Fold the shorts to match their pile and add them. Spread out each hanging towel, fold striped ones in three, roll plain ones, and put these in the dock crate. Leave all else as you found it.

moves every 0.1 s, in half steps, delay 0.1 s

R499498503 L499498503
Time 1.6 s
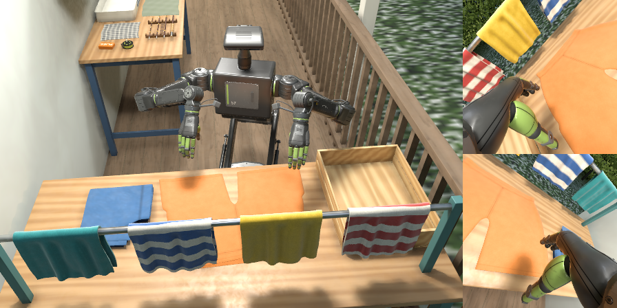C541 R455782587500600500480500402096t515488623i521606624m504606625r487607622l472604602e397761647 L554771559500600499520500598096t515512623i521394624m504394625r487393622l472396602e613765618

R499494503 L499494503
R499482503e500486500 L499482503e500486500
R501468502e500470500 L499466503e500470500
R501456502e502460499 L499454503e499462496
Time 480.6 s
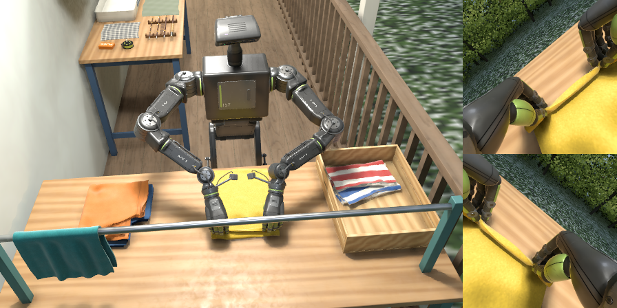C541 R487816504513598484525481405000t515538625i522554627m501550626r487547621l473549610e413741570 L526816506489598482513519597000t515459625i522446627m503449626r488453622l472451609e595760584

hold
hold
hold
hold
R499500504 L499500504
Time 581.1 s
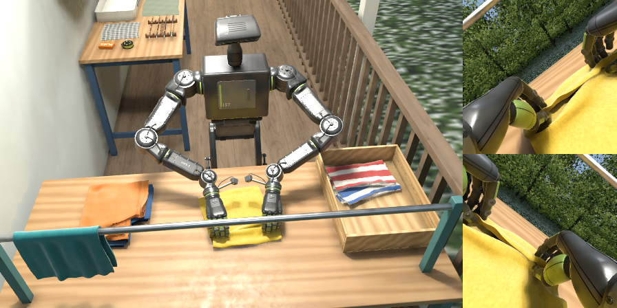C541 R487821505516585449519447418021t516533623i521571626m504569626r487570622l472571609e407765577 L525818506490587452509549587004t518465625i521446626m504447626r487453622l472451609e595760585

R502502506515498502500t499481501i500499500m500501500r500501500
R502502506520498502500t499483502
R503502503521498502500t499483502
R503504497521498502500e512468484
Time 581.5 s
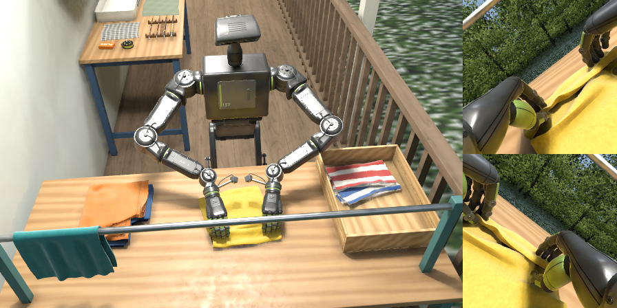C541 R487820505516590459521457412033t515523623i521571625m504571625r488572622l472573609e408760575 L525818506490587452509549587004t518465625i521446626m504447626r487453622l472451609e595760585

R503506495521498502500t500487502
R503506495520498502500
Rt500488502
R501506504504500501500t501503500i500496499m500498499r500493500l500494500
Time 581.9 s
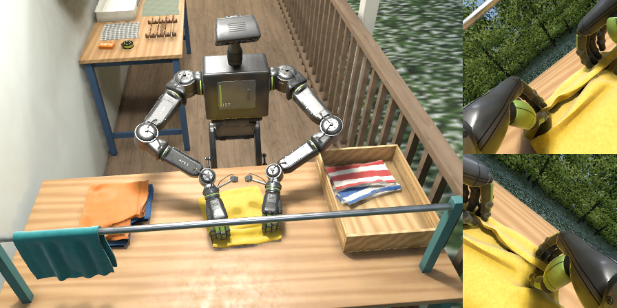C541 R487820504515595472522469407038t515518624i521571625m504571625r488572622l472573609e410754573 L525818506490587452509549587004t518465625i521446626m504447626r487453622l472451609e595760585

Rt501512498i500493498m500496499
Rt502518497i500491498m500495499
Ri500493499r500497500l500497500
R501500502t500506499m500497500r500497500l500497500
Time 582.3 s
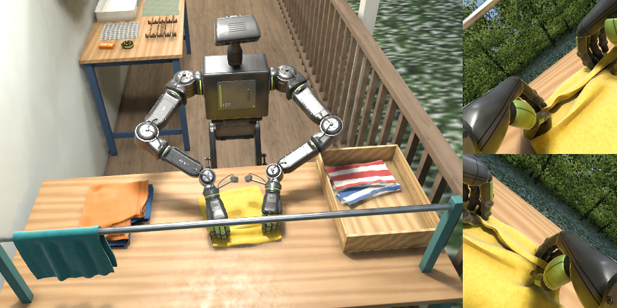C541 R487821504515595474522471407019t516531622i521564624m504567624r488566622l472568609e410754573 L525818506490587452509549587004t518465625i521446626m504447626r487453622l472451609e595760585

Rt499498501i500498501r500495500l500495500
Rm500497500
Rt499496501r500496500l500496500
Rr500497500l500497500
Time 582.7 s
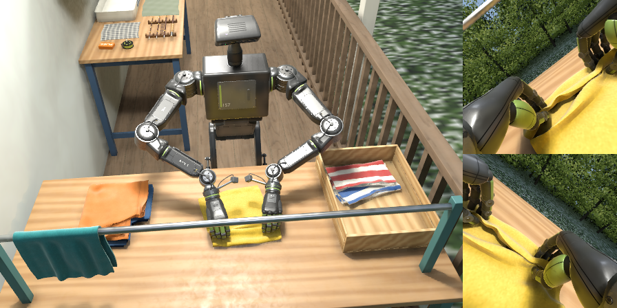C541 R487821504515595473522470407016t516532623i521562625m504565624r488561622l472563609e410754573 L525818506490587452509549587004t518465625i521446626m504447626r487453622l472451609e595760585

Rt500497501m500498501r500497499
Rt500497501m500499501
R501498502504498499500i500501500l500499500
R500496500513498500500i500500501m500499500r500498500l500499500
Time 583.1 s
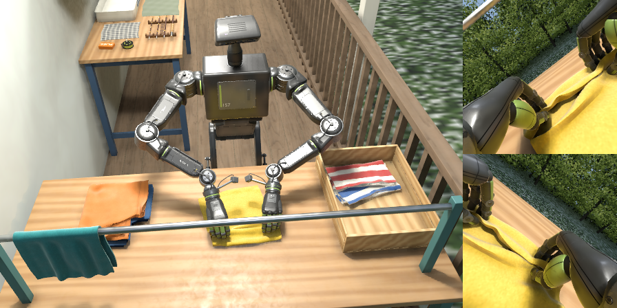C541 R487821504516595474522471407017t516530623i521561625m504563625r488559621l472560609e410754573 L525818506490587452509549587004t518465625i521446626m504447626r487453622l472451609e595760585

R499492498521498502500
R500490500526498502500l500499500
R500488500526498502500i500499500m500499500r500498500l500498500
R501488497523498501500m500499500e525460486
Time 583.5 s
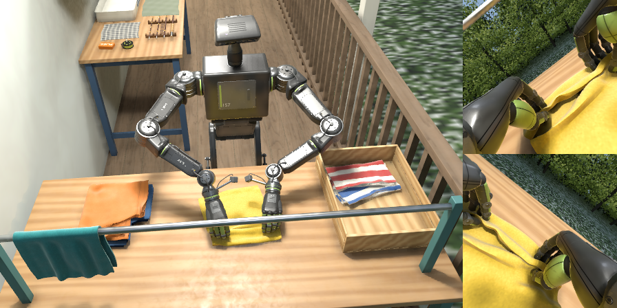C541 R487820504514599492524489404018t515528624i521561626m504562625r488557622l472559609e413746570 L525818506490587452509549587004t518465625i521446626m504447626r487453622l472451609e595760585

R499490498519498500500t500494501i500510500m500509500r500512500l500512501
R500492500511498501500r500512500
Rl500510500
Rr500506500l501506499
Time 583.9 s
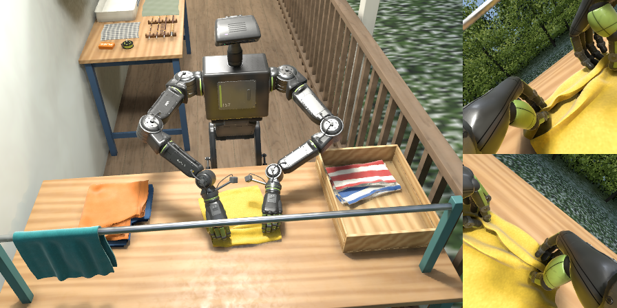C541 R487819504514599501525498403032t515523625i521570626m504571625r488568622l472570610e416742569 L525818506490587452509549587004t518465625i521446626m504447626r487453622l472451609e595760585

Rr500504500
Rt500509500i500494500m500495500r500495500l500495500
R499496503496502499500t500508500r500495500l500495500
R499496503493502498500i500494500m500495500r500494500l500495500
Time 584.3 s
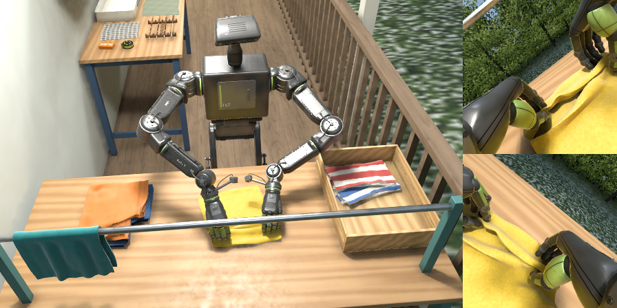C541 R487819504514599499525496403022t515529625i521566626m504567625r488566622l472567609e415742569 L525818506490587452509549587004t518465625i521446626m504447626r487453622l472451609e595760585

R499498504494502500500t500506500i500494500m500495500r500494500l500495500
R501498502494502500500t500505500i500494500m500495500l500495500
R502498499494500500500t500505500i500493500m500495500r500494500l500495500
R501498497494500500500t500506500i500493500m500495500r500494500l500495500
